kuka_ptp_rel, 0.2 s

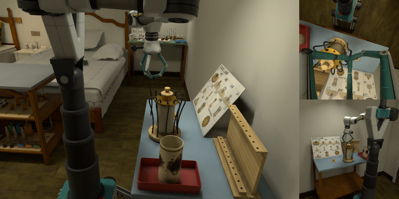R joints 89 9 -104 125 80 -80 44, 340 127 247, 2 1 -100, 27 96 1, 0, tips 0 -6 163, 3 5 166, -5 5 166. Torso joints 491. Base. Camera 338 -847 601, 0 91 -42, 100 2 2

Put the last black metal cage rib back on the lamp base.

PTP_REL {A1 -0.86, A2 3.53, A3 -1.91, A4 1.34, A5 -2.13, A6 0.65, A7 -1.33}
GRIP(21.9)
SET_base({forward 0.0, left -0.3, turn_left 0.01})
